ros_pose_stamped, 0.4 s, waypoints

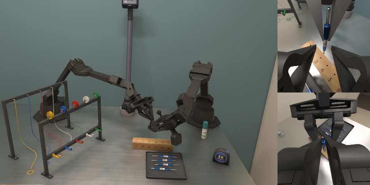R 367 137 153, 55 56 -62, 71 -71 -1, 6. L 375 144 112, -57 -56 -60, -69 72 -1, 33. Camera 1416 85 671, -94 -1 -34, -2 100 3
right_pose: {position: {x: 0.3666, y: 0.1374, z: 0.1529}, orientation: {x: -0.832, y: -0.342, z: -0.403, w: 0.169}}
right_gripper: {position: 0.0058}
left_pose: {position: {x: 0.3753, y: 0.1437, z: 0.1123}, orientation: {x: 0.333, y: -0.830, z: 0.172, w: 0.414}}
left_gripper: {position: 0.0329}

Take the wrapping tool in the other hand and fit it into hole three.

right_pose: {position: {x: 0.3699, y: 0.1341, z: 0.1395}, orientation: {x: -0.832, y: -0.345, z: -0.401, w: 0.167}}
right_gripper: {position: 0.0000}
left_pose: {position: {x: 0.4052, y: 0.1674, z: 0.1114}, orientation: {x: 0.336, y: -0.829, z: 0.171, w: 0.413}}
left_gripper: {position: 0.0324}
